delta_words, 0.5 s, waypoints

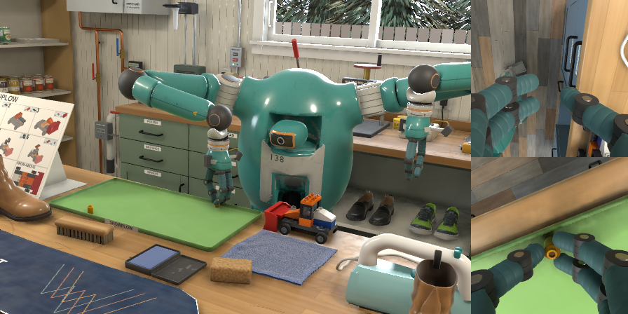R -34 511 1415, 0 100 0, 66 0 -75, 7, tips 0 -13 146, 12 11 147, -12 11 148. L 459 369 1268, 0 100 0, -50 0 -87, 18, tips 0 18 146, 12 -18 147, -12 -16 147. Base. Camera 541, 1 26 96, 100 -4 0

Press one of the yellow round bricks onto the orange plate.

R right 0 close 7t500509496i500495497m500493496 L right 0 open 1t500500500i500500500m500500499 B500500500
